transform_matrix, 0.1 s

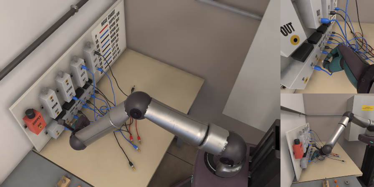R 747 -87 63, 60 -14 -79, -22 -98 0, 2, tips 16 34 125, 16 59 125, 7 45 64, -10 42 57, -22 42 52. Base. Camera 245 507 1280, 16 -57 -80, -96 -27 0
matrix: 0.768 -0.222 0.601 0.747 -0.176 -0.975 -0.136 -0.087 0.616 -0.001 -0.788 0.063; gripper: 0.002; thumb: 0.016 0.034 0.125; index: 0.016 0.059 0.125; middle: 0.007 0.045 0.064; ring: -0.010 0.042 0.057; little: -0.022 0.042 0.052
base: 0.000 0.000 0.000

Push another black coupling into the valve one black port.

gripper: 0.000; thumb: 0.017 0.042 0.122; index: 0.017 0.051 0.123; little: -0.021 0.042 0.051
